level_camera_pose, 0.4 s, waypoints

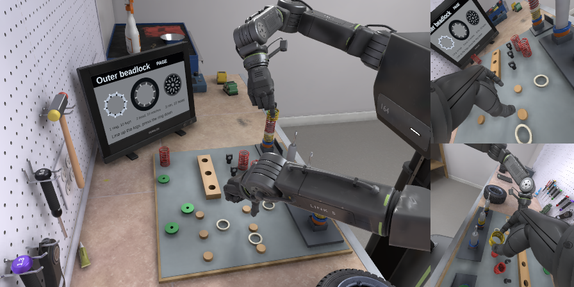R 160 385 718, 33 94 -3, -8 0 -100, 15, tips 12 19 104, 12 56 105, 6 38 54, -9 35 49, -18 34 44. L 88 533 527, 10 99 8, 51 1 -86, 32, tips 13 -9 104, 13 -69 105, 5 -37 62, -8 -35 54, -18 -32 49. Base. Camera 601, 2 57 82, 100 -3 0
R540596429533594497492500400015t500500500i500500500m500500500r500500500l500500500 L522633382510599508551501414032t500500500i500500500m500500500r500500500l500500500 B500500500

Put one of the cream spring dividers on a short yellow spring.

R556599422534594501502500400000t500508498i501492498 L509640376505600505551502414032m500500501r500501501l500500501
